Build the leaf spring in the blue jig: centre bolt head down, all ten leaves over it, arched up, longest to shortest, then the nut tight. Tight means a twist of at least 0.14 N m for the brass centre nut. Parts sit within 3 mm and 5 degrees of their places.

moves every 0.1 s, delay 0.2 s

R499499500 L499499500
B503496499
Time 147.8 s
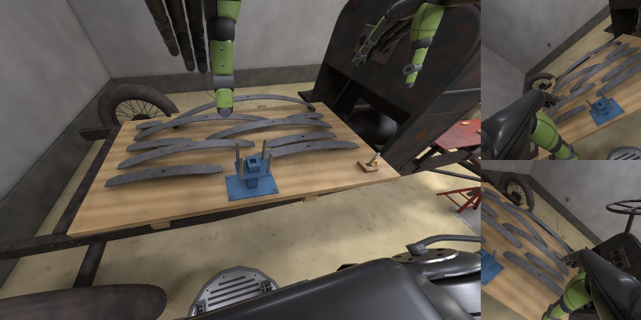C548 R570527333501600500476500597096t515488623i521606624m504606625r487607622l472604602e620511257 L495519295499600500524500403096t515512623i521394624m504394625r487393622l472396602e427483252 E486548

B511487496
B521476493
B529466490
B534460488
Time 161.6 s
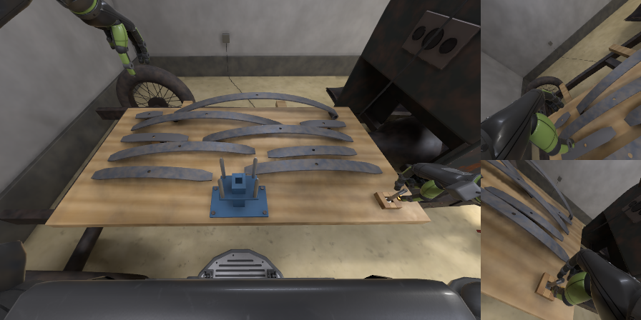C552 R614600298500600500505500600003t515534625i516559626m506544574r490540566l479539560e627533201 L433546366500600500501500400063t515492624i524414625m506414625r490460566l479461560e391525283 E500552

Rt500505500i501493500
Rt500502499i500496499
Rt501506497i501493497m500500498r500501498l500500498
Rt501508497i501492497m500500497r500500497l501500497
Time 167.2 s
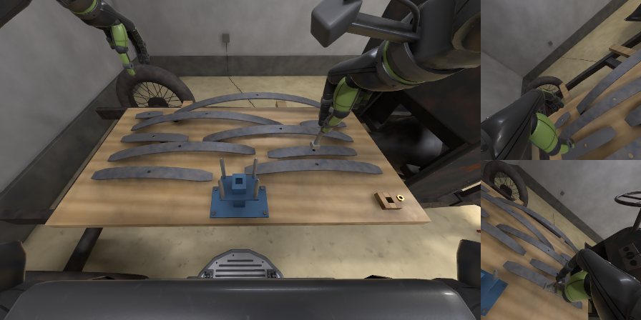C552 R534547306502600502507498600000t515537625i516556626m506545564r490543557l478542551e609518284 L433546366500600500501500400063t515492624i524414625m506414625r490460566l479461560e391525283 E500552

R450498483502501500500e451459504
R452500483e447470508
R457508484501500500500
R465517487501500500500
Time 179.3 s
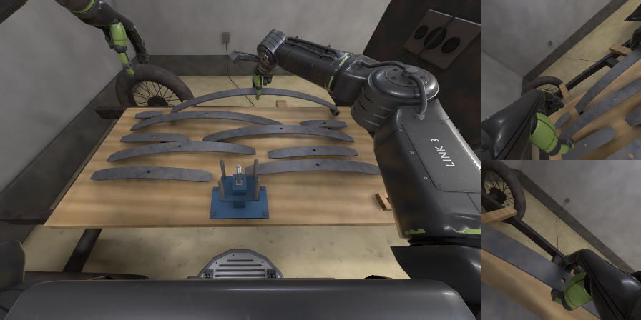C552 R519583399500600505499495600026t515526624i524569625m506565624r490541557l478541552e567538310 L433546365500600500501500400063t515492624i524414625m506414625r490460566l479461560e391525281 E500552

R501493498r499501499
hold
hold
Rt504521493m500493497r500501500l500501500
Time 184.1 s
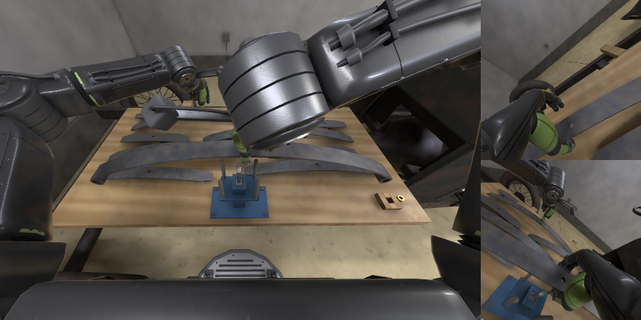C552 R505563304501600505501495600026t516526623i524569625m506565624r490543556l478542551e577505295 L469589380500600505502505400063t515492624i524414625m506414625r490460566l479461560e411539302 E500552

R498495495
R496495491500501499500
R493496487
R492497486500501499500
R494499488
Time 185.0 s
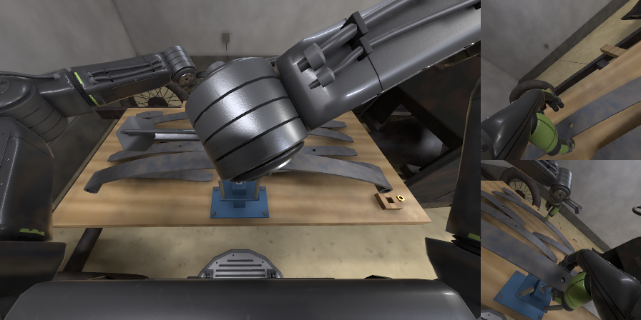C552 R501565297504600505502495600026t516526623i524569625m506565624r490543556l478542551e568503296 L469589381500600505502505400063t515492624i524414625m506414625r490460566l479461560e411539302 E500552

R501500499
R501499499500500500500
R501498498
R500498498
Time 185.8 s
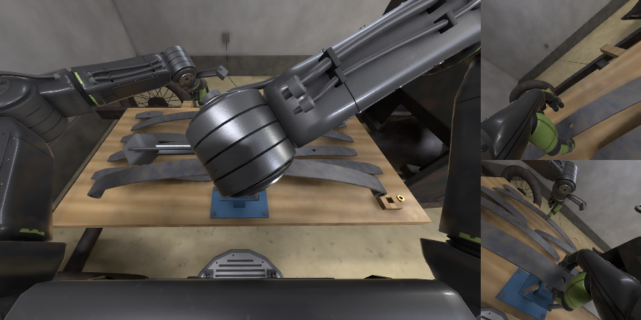C552 R501570297504600505502495600026t516526623i524569625m506565624r490543556l478542551e567505297 L469589380500600505502505400063t515492624i524414625m506414625r490460566l479461560e411539302 E500552

R500495498
hold
hold
R501498499500501500500
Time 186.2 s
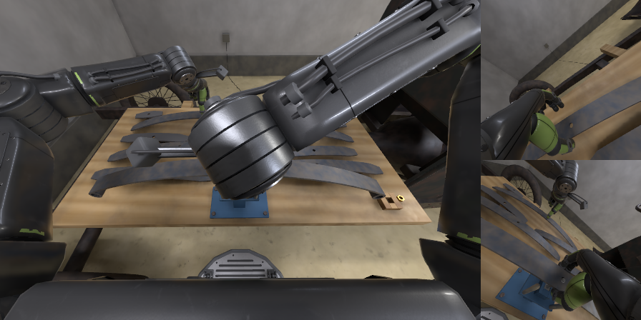C552 R501571297504600505502495600026t516526623i524569625m506565624r490543556l478542551e567505297 L469589380500600505502505400063t515492624i524414625m506414625r490460566l479461560e411539302 E500552

R502503499e498502500
R501509499e496504502
R501512498500500499500e494506504 L501498499
R501511498e494506504
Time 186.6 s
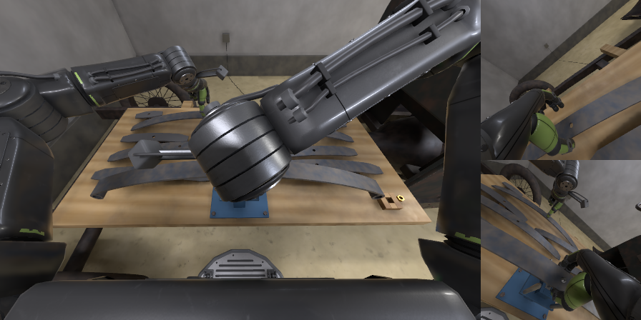C552 R501573297504600504503495600026t516526623i524569625m506565624r490543556l478542551e565506298 L469589380500600505502505400063t515492624i524414625m506414625r490460566l479461560e411539302 E500552

R501509498e496505504
R501503498e498502501
Re501500499
hold
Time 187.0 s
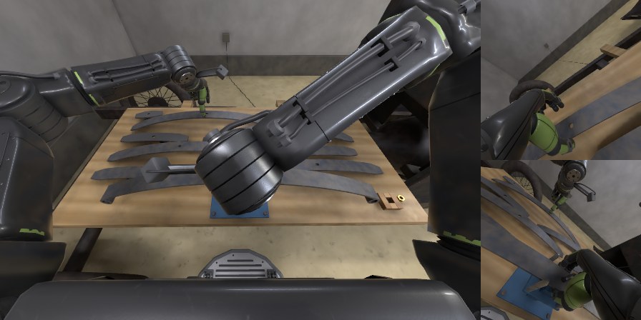C552 R501580297505600504503496600025t516527623i524569625m506565624r490543556l478542551e563509300 L469589380500600505502505400063t515492624i524414625m506414625r490460566l479461560e411539301 E500552

hold
R500500499t501515496i498491498m500494498 L502504498500501500500t500495500i500505500m500505500
Rt500505499i499497499m500498499 L503511497
R501499498t500499500i500501500m500501500 L502517497500501501500t500495500i500505500m500505500
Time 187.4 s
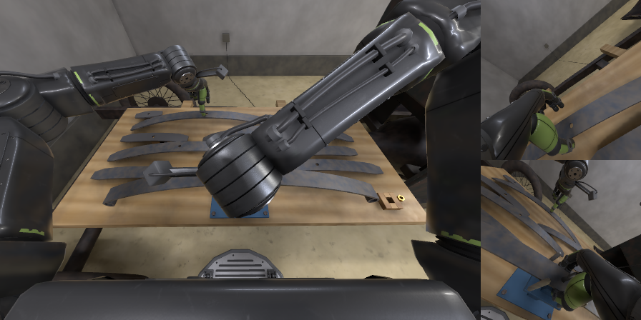C552 R501581297505600505503495600026t516526623i524568625m506565624r490543556l478542551e563509300 L469590380501600505501505400061t515491625i524415625m506415625r490460566l479461560e411540302 E500552

R501500498499500500500t500498500i501503501m500503500 L502519498t500496500i500505500m501505500
R501501498t500497500i501506501m500505500 L502515498500501500500t500496500i500505500m501505500
R501502498t500485500i500518501m500518500r500499502l501498503 L501510498t500496500i500505500m500505500
R501503499t500483500i500522500m500521499r500498506l501497504 L500504499t500496500i500505500m500505500
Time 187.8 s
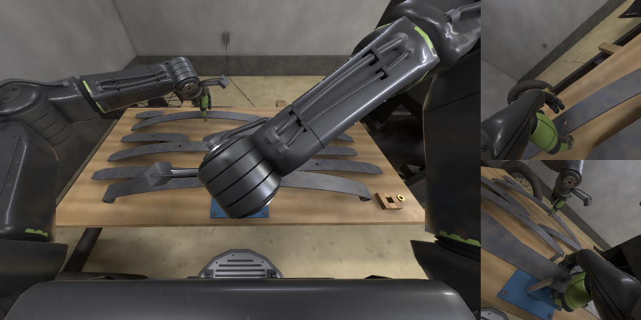C552 R501581298504600505503495600036t515520624i524570625m506570625r490543556l478542551e563509301 L470598380500600505500505400048t515486625i524422625m507422625r490460566l479461560e411544302 E500552

R501503499t500487500i499515499m499520499r500499504l500499503 Lt500496500i500505500m500505500
Rt500497500i500503499m500506499l500499502 Lt500496500i500505500m500505500
R501498498i500497500m500497500r500500502l500500502 Lt500496500i500501500m500505500
R501490499500500501500i500496500m500495501 Lt500496500m500505500
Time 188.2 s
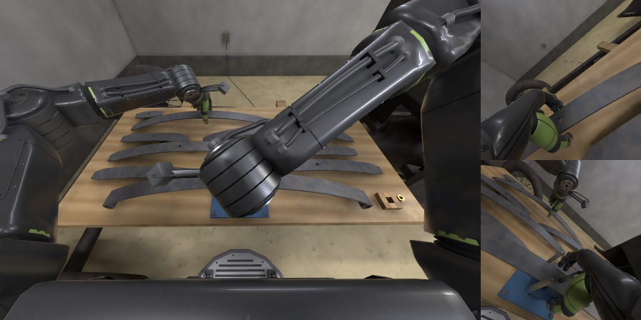C552 R501582297504600504503496600071t515505624i524590625m506592624r490541561l478540555e563510301 L470599380500600505500505400038t515481625i524427626m506428625r490460566l479461560e411545302 E500552

R501480499499499501500r500500502e512490493 Lt500495500m500501500
R501468500498498502500r500500502l501500502 Lt500495500
R502459501498498502500m500499500r500500502 Lt500497499i500503499m500503499
R510459508498498502500r500500502 Lt500490498i499507499m500508498r500499498l500500498
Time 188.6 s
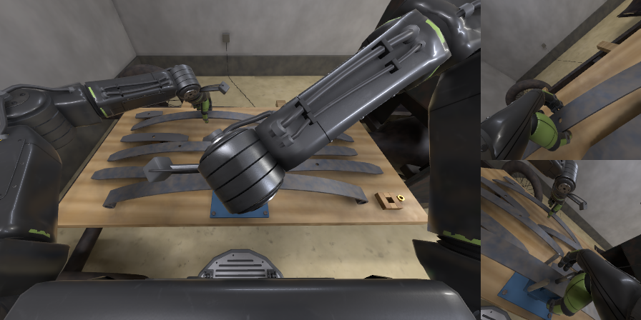C552 R501574297502600502501498600065t515507624i524587625m506587625r490541563l478540557e568506298 L470599380500600505500505400034t515477625i524427626m506429626r490460566l479461560e411545302 E500552

R519464517498498502500l500500502 Lt501483495i499511498m499512496r500500497
R529475526r500499501 Lt501481495i499511498m499511496r500500497l501500497
R535485533r500499501 Lt501481495i499511498m499510497r500500497
R538490535 L501494499501500500500r500500497l501499497
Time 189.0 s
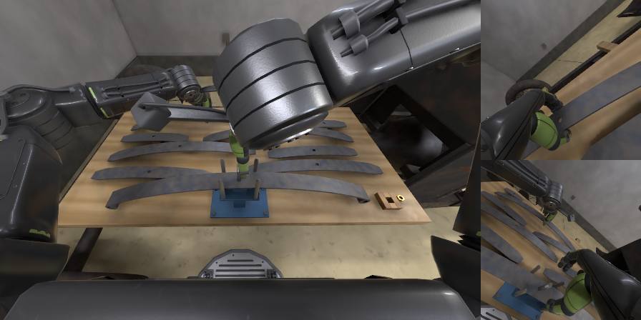C552 R506560303500600500499500600065t515507624i524587625m506586625r490541565l479539559e584507294 L470600380500600505500505400028t515474624i524429625m506434625r490460564l479461558e411545302 E500552

R538491535501500500500 L500491499r500500497
R538490535 L500487499i499510498r500500497l500500498
R538490535e530515485 L501484500t502482495r500500497l500500498
R538490535 L501482499
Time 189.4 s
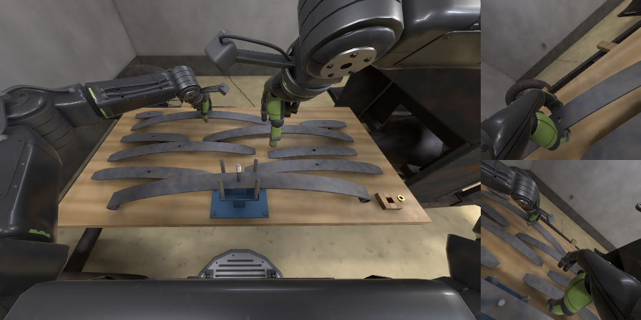C552 R525555321500600499499501600065t515507624i524587625m506586625r490540566l478540560e601515288 L469599379500600505500505400027t515474624i524430625m506435625r491460560l479460555e410544302 E500552

R539490535 L501479498r500499498l500499498
R538491535501500500500 L500482499
R538491535 L500488499
R538490535 L500493499m500507497r499499499l500499499
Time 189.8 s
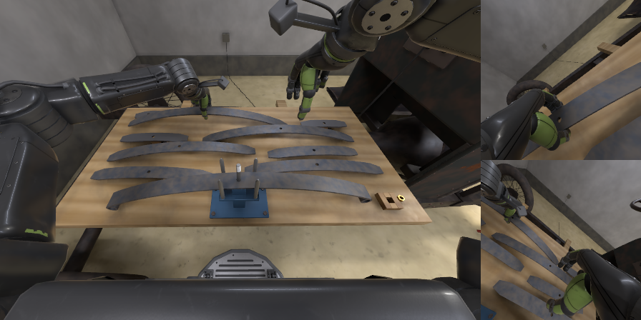C552 R540552335500600499499501600065t515507624i524587625m506586625r490540566l478540560e611521283 L470593379500600505500505400026t515474624i524430625m506435625r491460557l479459552e410542301 E500552

R538490535
R537490534e503503498
R534491531 Lr500498499
R526492524
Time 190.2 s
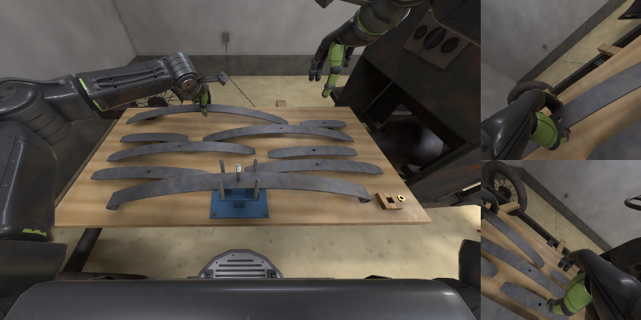C552 R559548353500600499499501600065t515507624i524587625m506586625r490540566l478540560e614525281 L470592380500600505500505400026t515474624i524430625m506435625r490459556l478458551e410542301 E500552

R517494515 L499495498
R507496507
R501498501
hold
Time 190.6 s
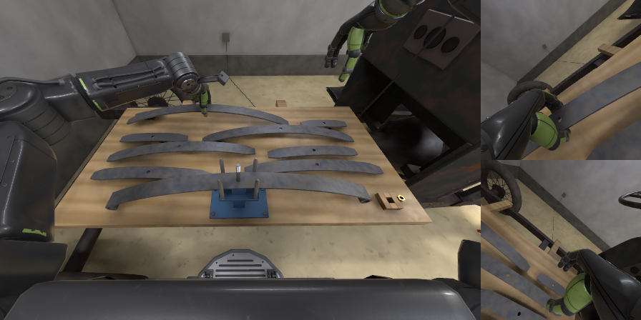C552 R568546361500600499499501600065t515507624i524587625m506586625r490540566l478540560e613525282 L469592379500600505500505400026t515474624i524430625m506435625r490457556l478458551e410542301 E500552

hold
hold
hold
hold
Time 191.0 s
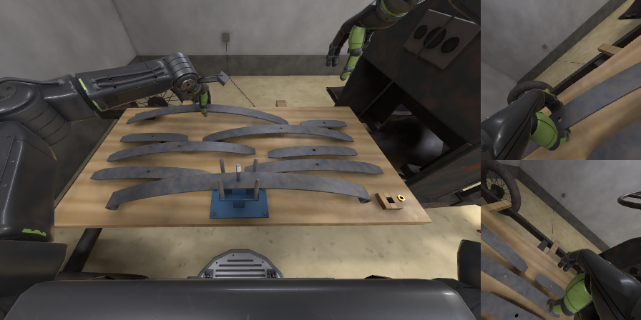C552 R568546361500600499499501600065t515507624i524587625m506586625r490540566l478540560e613525282 L469593379500600505500505400026t515474624i524430625m506435625r490457556l478458551e410542301 E500552

R499498498
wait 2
L500488498
L501480498
L502470495
L505464489
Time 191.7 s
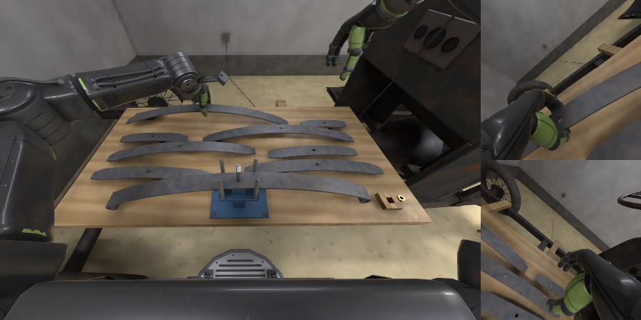C552 R567546361500600499499501600065t515507624i524587625m506586625r490540566l478540560e613525282 L470591379500600505500505400026t515474624i524430625m506435625r490457556l478458551e410540301 E500552

L511463478e501481497
L517466467e500481496
L520473460499499500500e501482496
R499500498 L522479457e504485498
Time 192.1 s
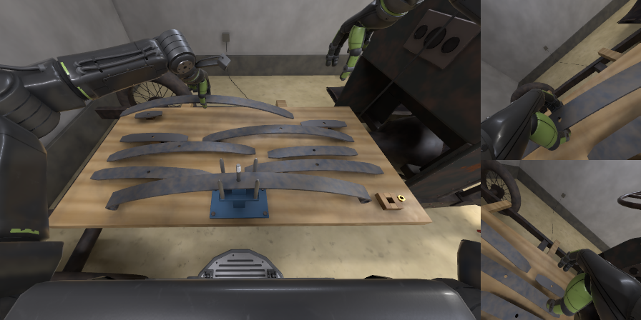C552 R567546361500600499499501600065t515507624i524587625m506586625r490540566l478540560e614525282 L474577371500600505500505400026t515474624i524430625m506435625r490457556l478458551e409534299 E500552

R494504498501500500500 L523483455e505487499
R488510499 L524482455499500499500e507486499
R480519499501500500500 L523482455e510485500
R472526499502500500500 L522484455499499500500e512484500
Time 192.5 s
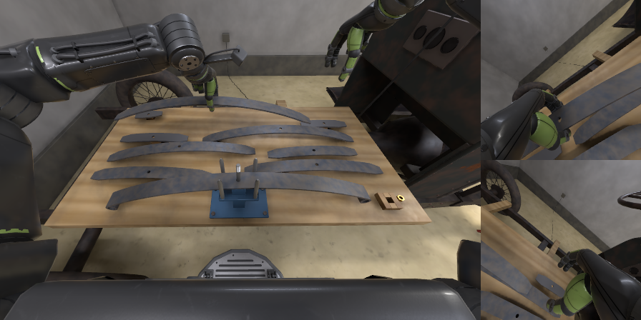C552 R565548361500600500499500600065t515507624i524587625m506586625r490540566l478540560e613526283 L484570352501600504501504400026t515474624i524430625m506435625r490457556l478458551e411527299 E500552

R468530500 L519485455499499500500e512484500
R466533500502500500500 L516487456e512486500
R468534500 L512489458e511487499
R471535499501500500500 L510492459499500500500e510488499
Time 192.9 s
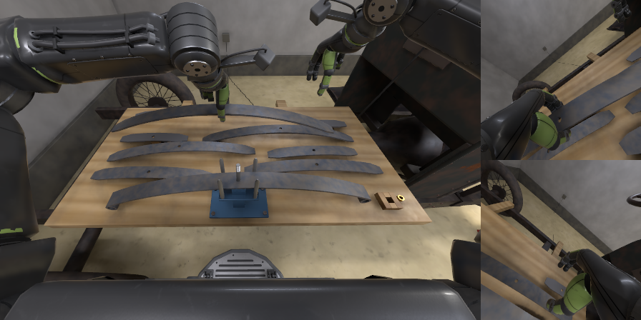C552 R554560362500600502499498600064t515507624i524586625m506586625r490540566l478540560e610529288 L492566335501600504501504400026t515474624i524430625m506435625r490457556l478458551e415521299 E500552

R477535499 L507493460t500482495i499511497m500506498e510488498
R482536499501500500500 L506494461e510488498
R487537498501500501500 L504495464499499500500e509489498
R492535498 L502495468e508490498
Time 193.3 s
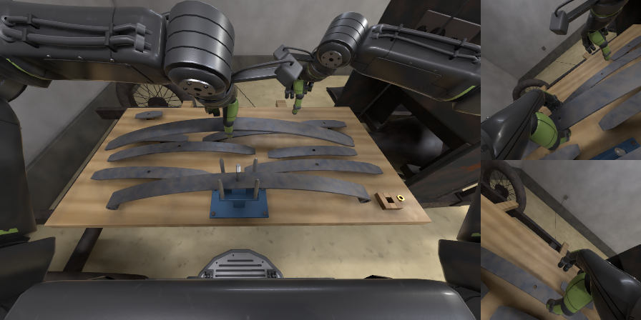C552 R542576363500600504499496600064t515507624i524586625m506586625r490540566l478540560e606534293 L496564317501600503502503400026t515474624i524430625m506435625r490457556l478458551e420516298 E500552

R495528499501500500500 L501496474499500500500e506492498
R497519499 L500497481e504494498
R499509499 L499497490t504482495e502497499
Le500499500
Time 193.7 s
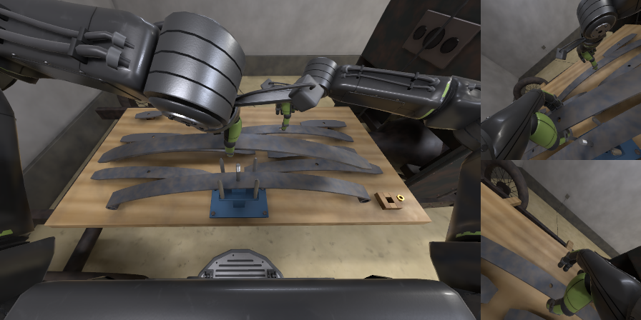C552 R539590363500600505499495600064t515507624i524586625m506586625r490540566l478540560e605540295 L497564305501600503502503400026t513474624i524431625m506435625r490457556l478458551e423512297 E500552

hold
hold
hold
hold
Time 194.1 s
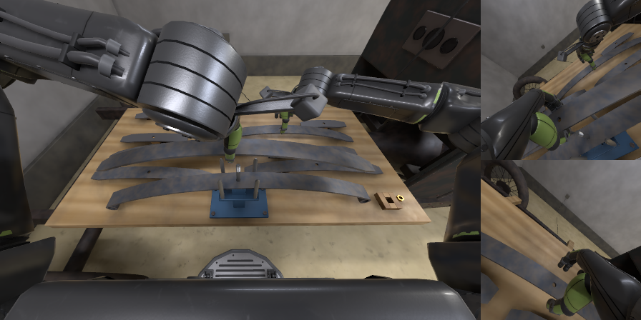C552 R539592363500600505499495600064t515507624i524586625m506586625r490540566l478540560e605540295 L497564303501600502502502400026t515474624i524431625m506435625r490457556l478458551e423512298 E500552

hold
hold
L499496498
hold
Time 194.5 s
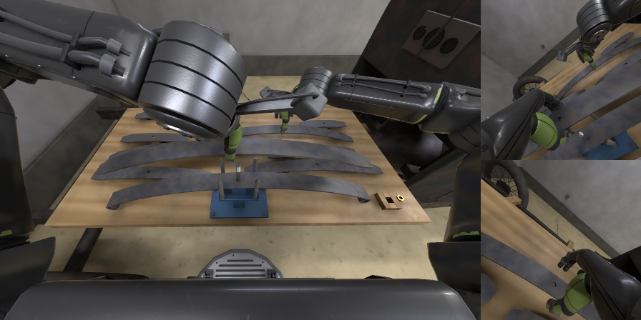C552 R539592363500600505499495600064t515507624i524586625m506586625r490540566l478540560e605540295 L497564303501600502502502400026t515474624i524431625m506435625r490457556l478458551e423512298 E500552

hold
hold
L502496495
L505496491500499501500
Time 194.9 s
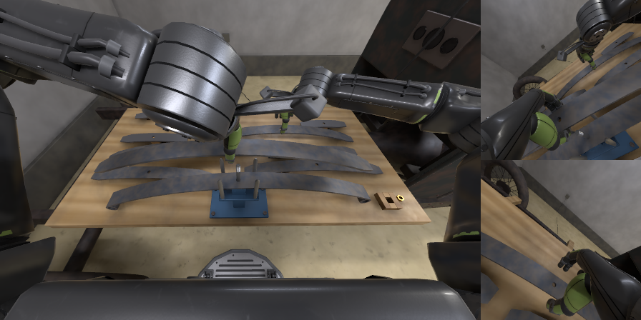C552 R539592363500600505499495600064t515507624i524586625m506586625r490540566l478540560e605540295 L497564303501600502502502400026t515474624i524431625m506435625r490457556l478458551e423512298 E500552

L507497487e514486495
L508498485500499501500e514480491
L506500487e513486493
L504501491500500501500e510494498
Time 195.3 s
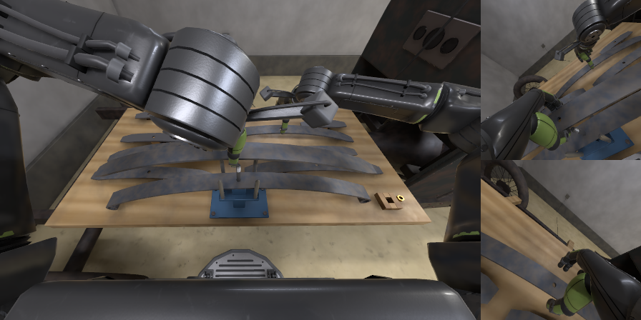C552 R539592363500600505499495600064t515507624i524586625m506586625r490540566l478540560e605540295 L499565299499600502503502400026t515474624i524431625m506435625r490457556l478458551e429507296 E500552

L502502495e507499500
L500502498e503501501
L499502498e501503502
L499501498e501502501
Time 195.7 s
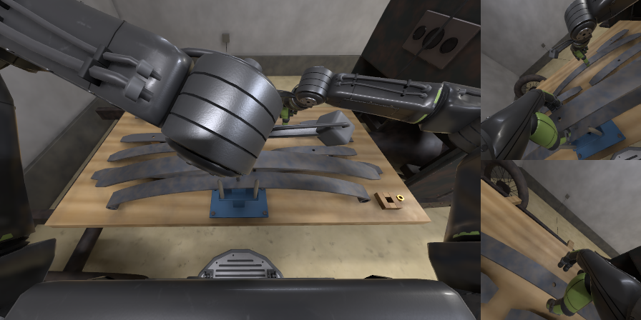C552 R539592363500600505499495600064t515507624i524586625m506586625r490540566l478540560e605540296 L501568296498600502503502400026t515474624i524431625m506435625r490457556l478458551e432506296 E500552

L499500499e501501500
L499499499e501500499
L499499499e501500499
L499499499e500501500
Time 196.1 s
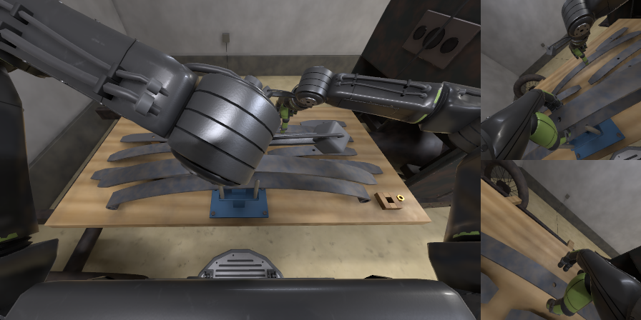C552 R539592363500600505499495600064t515507624i524586625m506586625r490540566l478540560e605540295 L501570296498600502503502400026t515474624i524431625m506435625r490457556l478458551e432507297 E500552

L499500499e501501500
L499500499
hold
hold
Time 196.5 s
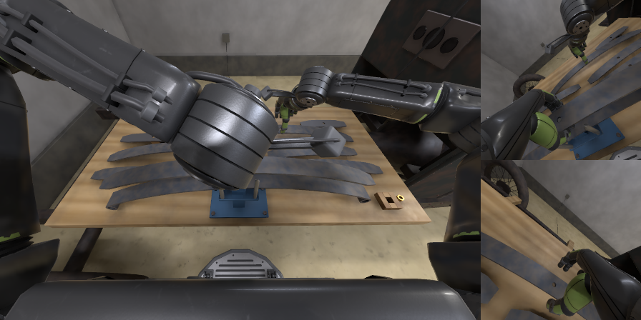C552 R539592363500600505499495600064t515507624i524586625m506586625r490540566l478540560e605540295 L501572296498600502503502400026t515474624i524431625m506435625r490457556l478458551e433508297 E500552

hold
L499498498500501500500
L499501498
L499507499500501501500
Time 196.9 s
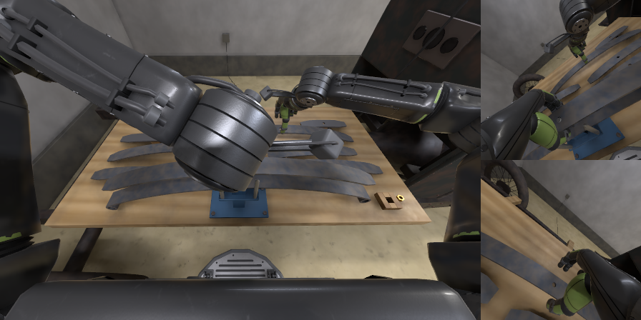C552 R539592363500600505499495600064t515507624i524586625m506586625r490540566l478540560e605540295 L501572296498600502503502400026t515474624i524431625m506435625r490457556l478458551e433508298 E500552

L500511499
L500512499
L499510499
L499504499
